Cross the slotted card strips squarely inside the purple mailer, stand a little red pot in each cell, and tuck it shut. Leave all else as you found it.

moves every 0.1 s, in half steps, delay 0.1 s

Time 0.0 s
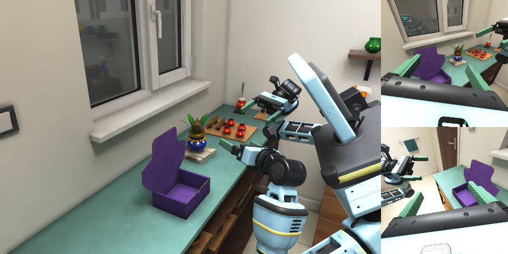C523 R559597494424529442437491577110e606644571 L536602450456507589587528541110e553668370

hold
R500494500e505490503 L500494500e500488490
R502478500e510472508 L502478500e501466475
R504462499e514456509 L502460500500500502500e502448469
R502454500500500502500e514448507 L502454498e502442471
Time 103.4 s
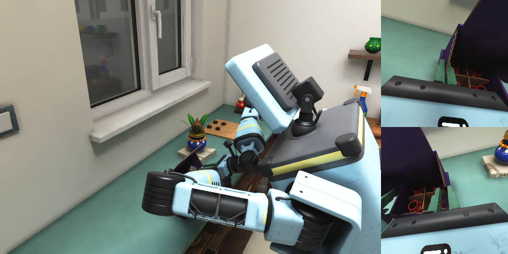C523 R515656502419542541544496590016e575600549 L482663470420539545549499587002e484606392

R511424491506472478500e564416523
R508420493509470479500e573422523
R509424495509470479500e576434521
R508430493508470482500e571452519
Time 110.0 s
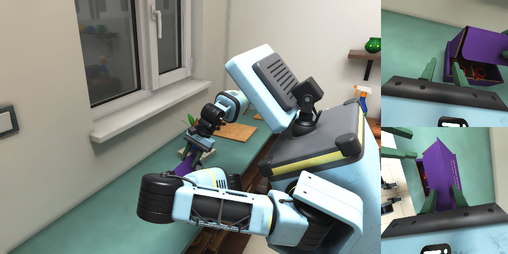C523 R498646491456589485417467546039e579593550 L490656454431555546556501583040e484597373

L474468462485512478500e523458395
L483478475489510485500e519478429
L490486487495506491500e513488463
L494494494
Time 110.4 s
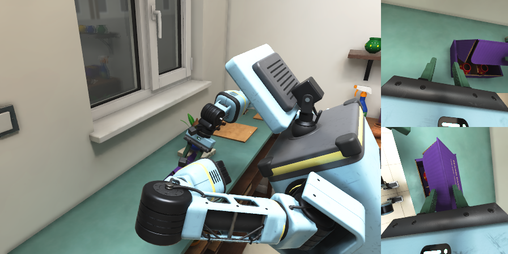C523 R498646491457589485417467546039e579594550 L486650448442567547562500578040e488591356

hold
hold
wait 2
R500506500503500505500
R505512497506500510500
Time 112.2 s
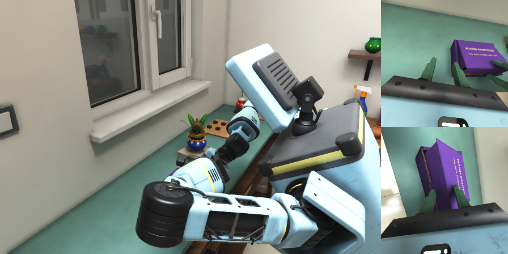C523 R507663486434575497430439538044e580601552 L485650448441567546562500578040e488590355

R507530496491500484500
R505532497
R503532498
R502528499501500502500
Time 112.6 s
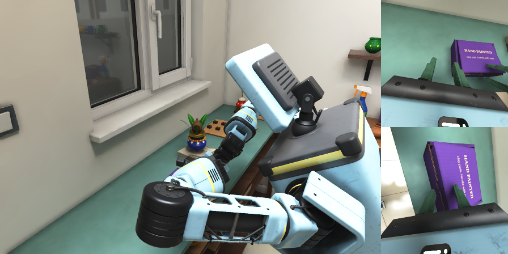C523 R508669486440580494425448541044e579604553 L485650448442567546562500578040e488590355

R502524499502500503500
R502518499
R500514500e496504498
R500510500500500500500e496496498
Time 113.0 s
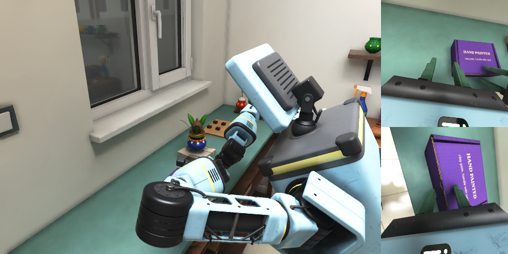C523 R508673485439579495427445540044e578607553 L485650448441567546562500578040e488590355

R500510500e495500496
Re500504500
hold
hold
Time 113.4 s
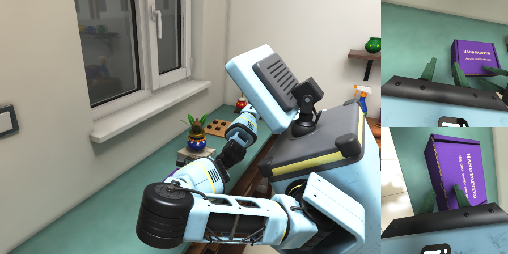C523 R508673485438578495427444540044e578607552 L485650448441566547562500578040e488590355

R502502499
R503492498
R508472498
R512450500
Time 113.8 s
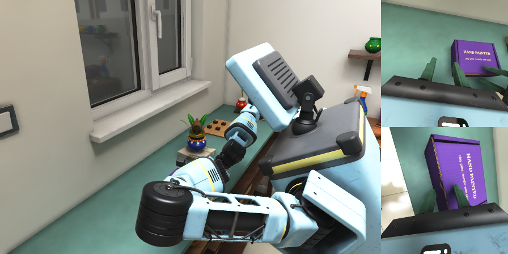C523 R509672485439579495427445540043e579605553 L485650448442567546562500578040e488590355

R520434507e524452509 Le500500500
R526424517e537444513
R533416525e554446522
R538416531e563450522
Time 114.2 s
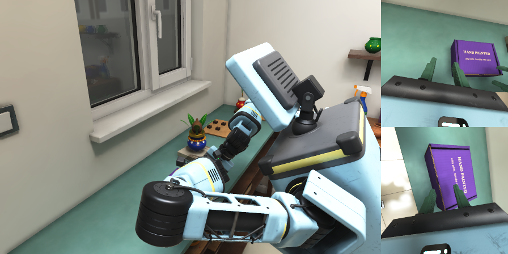C523 R513657488439579495427445541043e587594556 L485650448442567546562500578040e488590355

R536420530e565454521
R529432527
R520454519
R513472511
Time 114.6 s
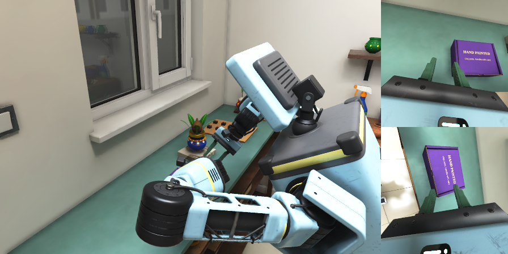C523 R521641494438579495427445540043e599587559 L485650448442566546562500578040e488590355

R506486506
hold
hold
R500500500
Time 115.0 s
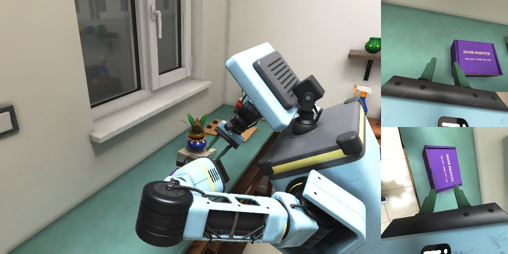C523 R522638495439579495426446540043e601586560 L485650448442567546562500578040e488590355

hold
hold
hold
hold
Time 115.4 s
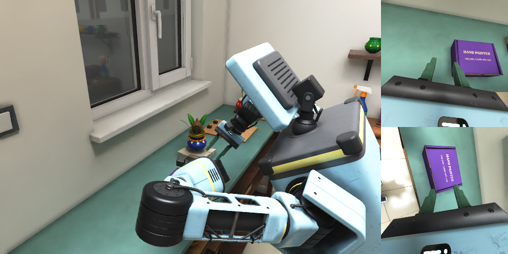C523 R522638495439579495427446540043e601586560 L485650448441567546562500578040e488590355

hold
hold
hold
hold
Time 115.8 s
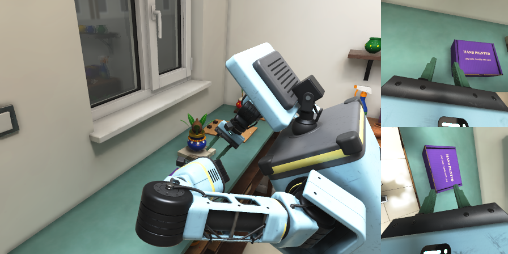C523 R522638495439579495427446540043e601586560 L485650448441567546562500578040e488590355

done
